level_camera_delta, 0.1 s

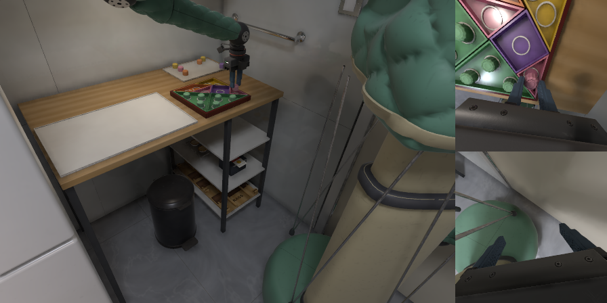R 764 956 635, -1 92 40, 100 1 -1, 110. L 54 490 1113, 0 100 0, 74 0 67, 28. Base. Camera 1405, 2 62 79, 100 -4 0

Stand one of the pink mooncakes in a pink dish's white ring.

R500500500 L500507500500500500499
